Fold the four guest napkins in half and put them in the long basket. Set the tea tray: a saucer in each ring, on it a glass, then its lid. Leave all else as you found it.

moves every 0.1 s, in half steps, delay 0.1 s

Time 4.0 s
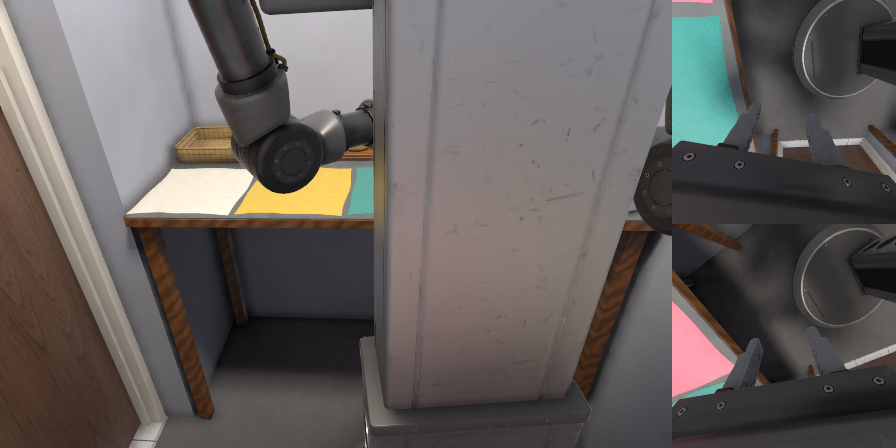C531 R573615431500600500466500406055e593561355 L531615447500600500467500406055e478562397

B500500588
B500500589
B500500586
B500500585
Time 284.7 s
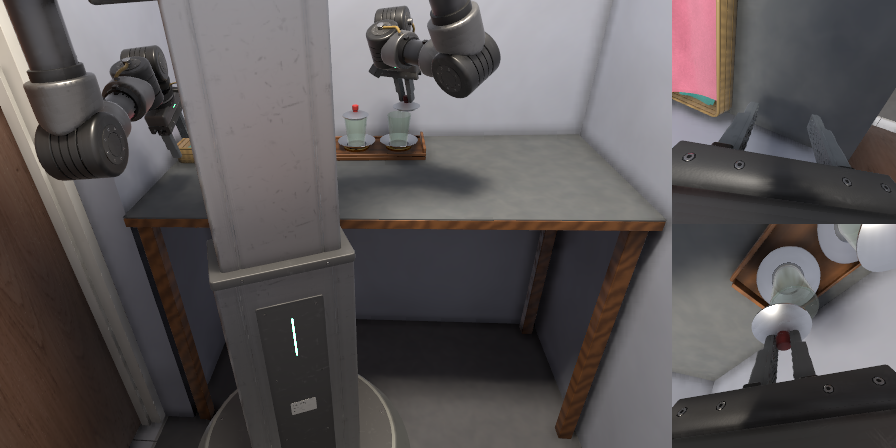C531 R544595558522593530419500559017e561555478 L402603510503594534492534406061e401565415

R483502508
hold
hold
R500498498
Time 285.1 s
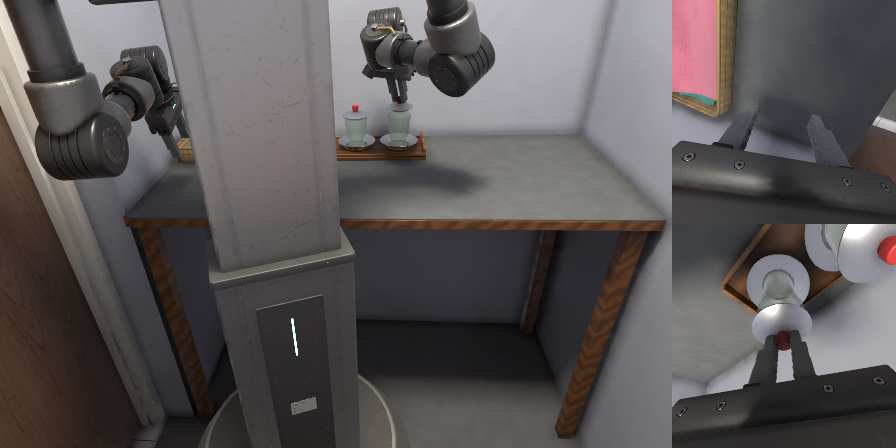C531 R540596560522593530418501558017e559555480 L402603510503594534491534406061e401565415

hold
hold
R500512502502500502500
R500522502502502502500
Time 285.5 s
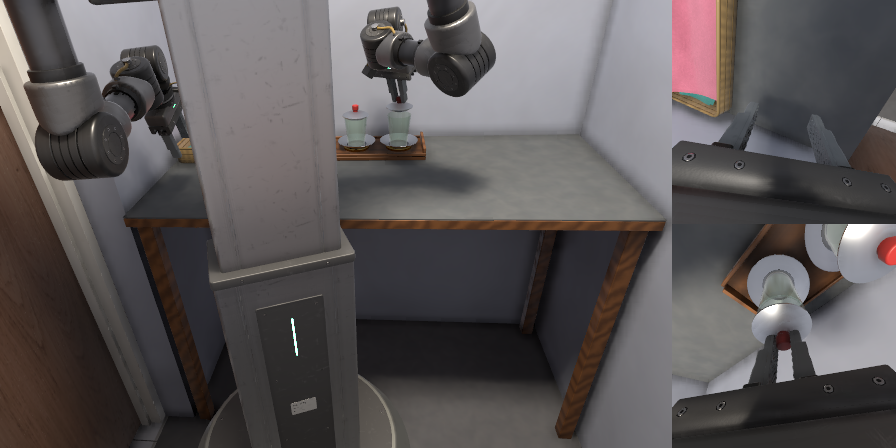C531 R540596560522593530418501558017e559555480 L402603510503594534492534406061e401565415

R500520500
hold
hold
hold
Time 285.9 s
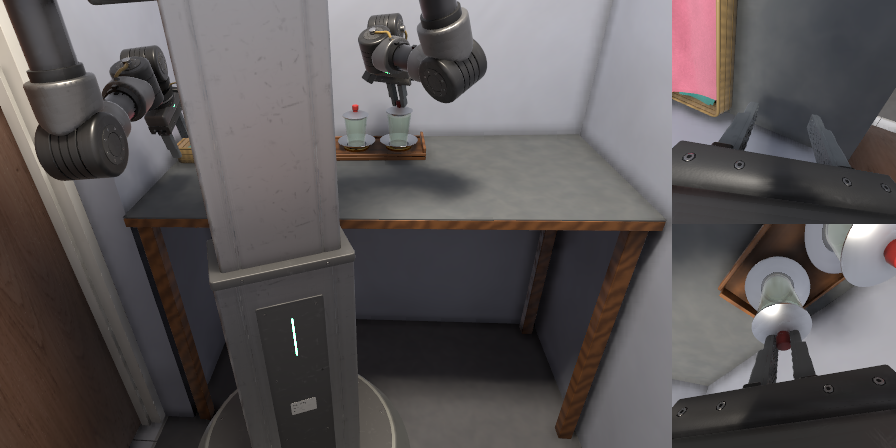C531 R540599560522593531419500559017e555557478 L402603510503594534492534406061e401565415

R500500500
R498502498
R498506498
R500506500
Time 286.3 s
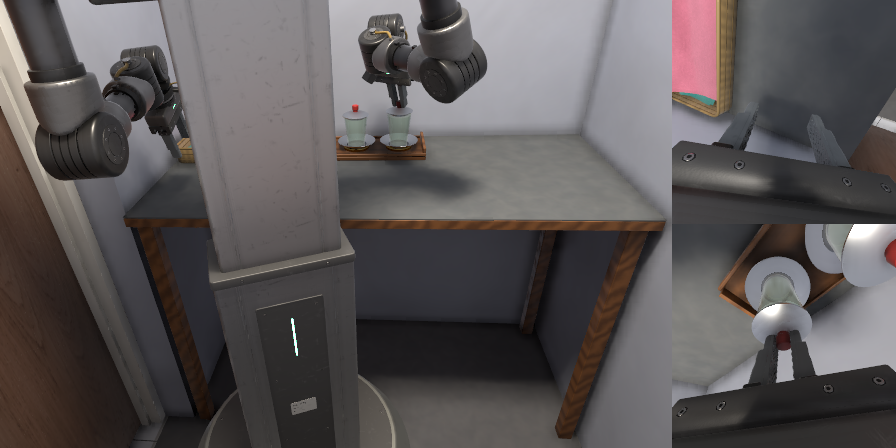C531 R540599560522593531419500558017e555557478 L402603510503594534492534406061e401565415

R500506500
R502506500
R500508500
R500506500
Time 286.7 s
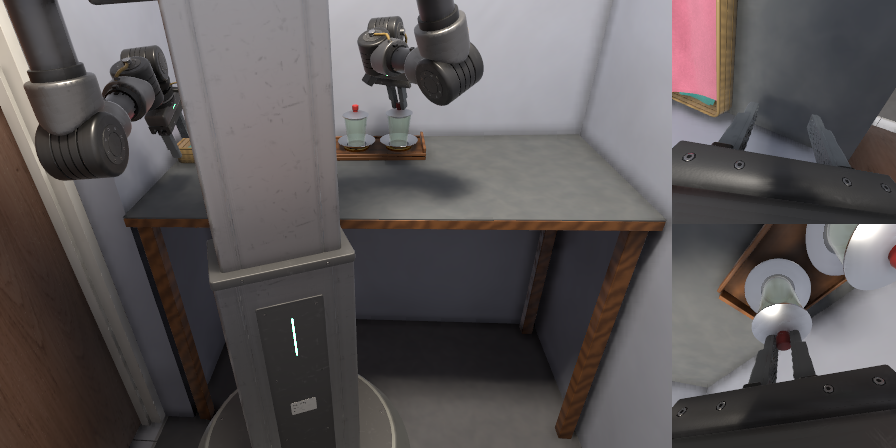C531 R540601560522593531419499558017e553558477 L402603510503594534492534406061e401565415

R498506500
R500506500
R500506500
R500500500
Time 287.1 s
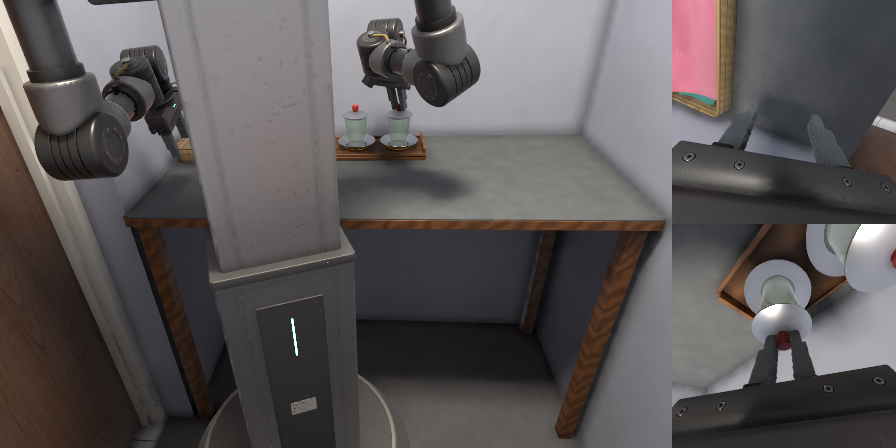C531 R540601560522593531419499559017e551559476 L402603510503594534492534406061e401565415

hold
hold
hold
hold
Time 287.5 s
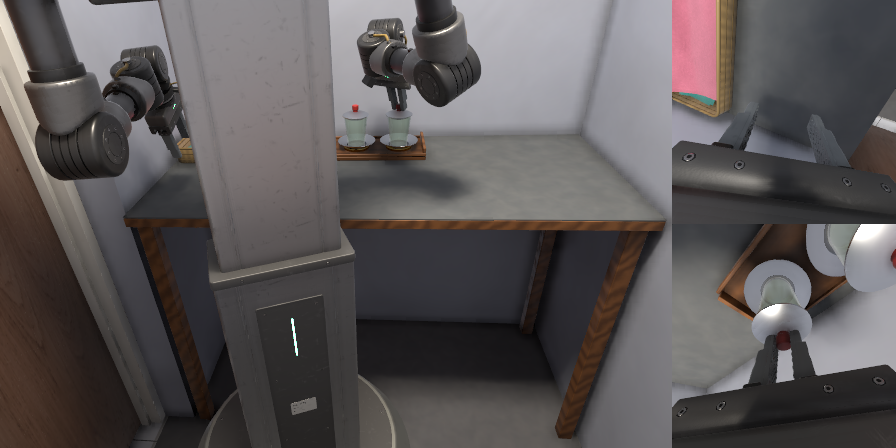C531 R540601560522593531419499559017e552559476 L402603510503594534492534406061e401565415

hold
R500500500498500500519
hold
R502500500
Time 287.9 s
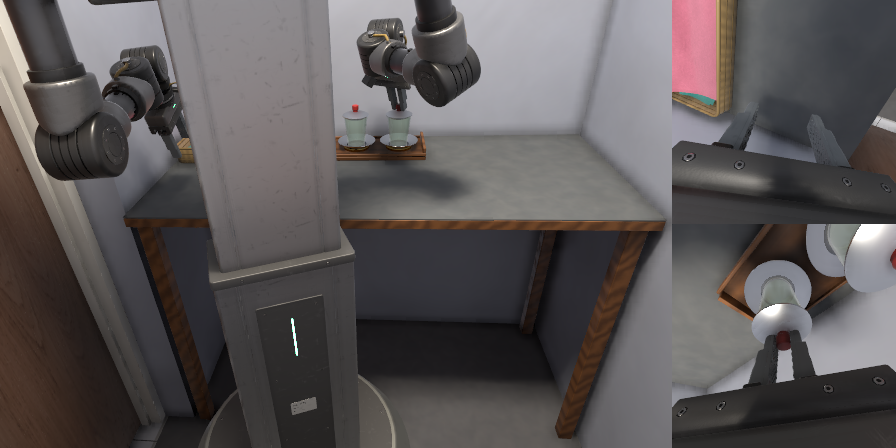C531 R540601560522593530419500559017e552559476 L402603510503594534492534406061e401565415

hold
hold
hold
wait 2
R498490498
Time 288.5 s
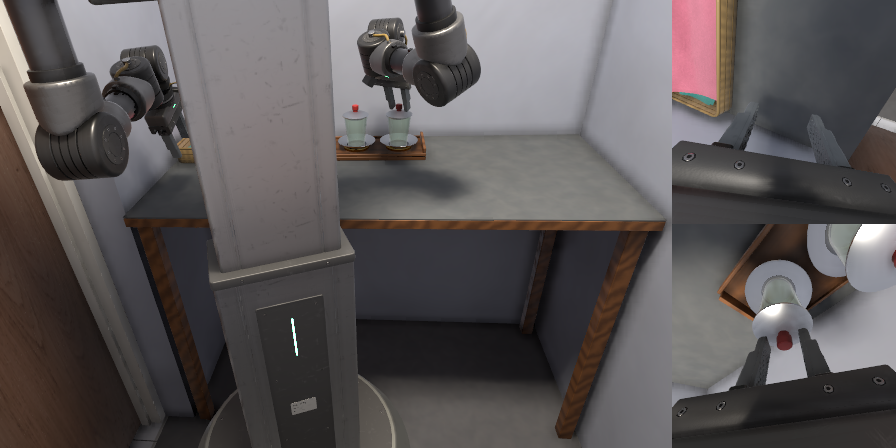C531 R540601560522593530419500559036e552559476 L402603510503594534492534406061e401565415

R495478495
R494468491
R497464486500500500505
R513466477500502500500
